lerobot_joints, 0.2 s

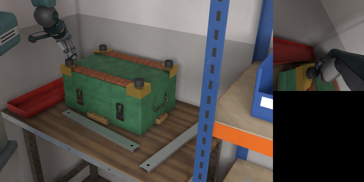R joints 13 52 127 -41 -25, 511 -101 201, 6 -28 -96, 99 13 3, 0, tips 5 45 118, 22 53 126, 4 53 125. Torso joints 794. Base. Camera -583 -465 634, 88 9 -46, 9 -100 -1
{"j1.pos": 12.6, "j2.pos": 52.1, "j3.pos": 127.0, "j4.pos": -40.7, "j5.pos": -25.2, "grip.pos": 0, "thumb_x.pos": 4.9, "thumb_y.pos": 44.7, "thumb_z.pos": 117.7, "index_x.pos": 21.6, "index_y.pos": 52.8, "index_z.pos": 125.9, "middle_x.pos": 4.2, "middle_y.pos": 53.4, "middle_z.pos": 125.3, "t1.pos": 793.9, "forward.pos": 0.0, "left.pos": 0.0, "turn_left.pos": 0.0}

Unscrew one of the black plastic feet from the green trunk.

{"j1.pos": 13.4, "j2.pos": 52.5, "j3.pos": 127.2, "j4.pos": -40.6, "j5.pos": -16.8, "grip.pos": 39, "thumb_x.pos": 12.0, "thumb_y.pos": 18.8, "thumb_z.pos": 123.5, "index_x.pos": 21.6, "index_y.pos": 73.1, "index_z.pos": 125.9, "middle_x.pos": 3.8, "middle_y.pos": 75.0, "middle_z.pos": 126.9, "t1.pos": 793.6, "forward.pos": -0.2, "left.pos": 0.0, "turn_left.pos": -0.1}
